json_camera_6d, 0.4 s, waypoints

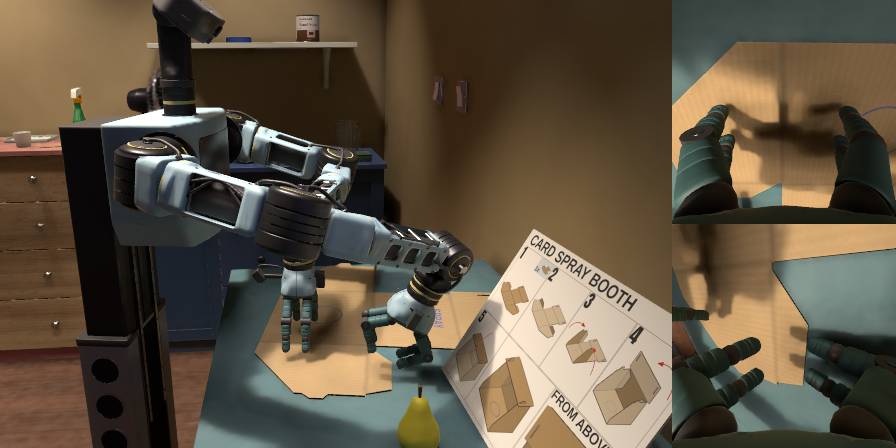R 85 238 1046, -47 84 29, 88 47 6, 40, tips 19 -28 113, 19 28 113, -19 28 113, -19 -29 113. L -69 208 1147, 1 96 28, 9 -28 96, 112, tips 19 66 131, 19 -66 131, -19 -66 131, -19 66 131. Base. Camera 552, -1 -96 -28
{"right": {"position": [0.085, 0.238, 1.046], "rotation": [0.088, -0.280, 0.956, 0.880, 0.471, 0.057], "gripper": 0.040, "thumb": [0.019, -0.028, 0.113], "index": [0.019, 0.028, 0.113], "middle": [-0.019, 0.028, 0.113], "ring": [-0.019, -0.029, 0.113]}, "left": {"position": [-0.069, 0.208, 1.147], "rotation": [-0.996, -0.016, 0.088, 0.089, -0.281, 0.955], "gripper": 0.112, "thumb": [0.019, 0.066, 0.131], "index": [0.019, -0.066, 0.131], "middle": [-0.019, -0.066, 0.131], "ring": [-0.019, 0.066, 0.131]}, "base": [0.000, 0.000, 0.000]}

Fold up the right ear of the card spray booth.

{"right": {"position": [0.083, 0.250, 1.049], "rotation": [0.088, -0.281, 0.956, 0.884, 0.464, 0.055], "gripper": 0.040, "thumb": [0.019, -0.029, 0.113], "index": [0.019, 0.028, 0.112], "middle": [-0.019, 0.028, 0.113], "ring": [-0.019, -0.029, 0.113]}, "left": {"position": [-0.069, 0.229, 1.153], "rotation": [-0.995, -0.018, 0.097, 0.098, -0.281, 0.955], "gripper": 0.112, "thumb": [0.019, 0.066, 0.131], "index": [0.019, -0.065, 0.131], "middle": [-0.019, -0.066, 0.131], "ring": [-0.019, 0.065, 0.131]}, "base": [0.000, 0.000, 0.000]}
